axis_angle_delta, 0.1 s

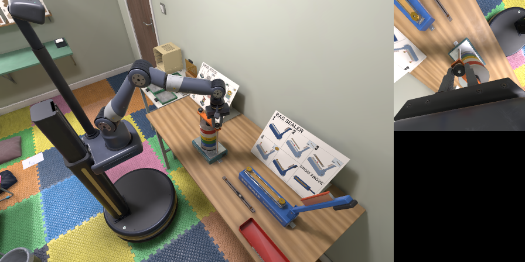R 521 -348 288, 0 0 -100, -93 38 0, 27. Base. Camera 47 -959 1051, 34 60 -72, 83 -55 -6

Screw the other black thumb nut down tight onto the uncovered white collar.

position: 0.0 0.0 0.0; rotation: 0.01 0.01 -1.00 3.3; gripper: 1.7
base: 0.0 0.0 0.0
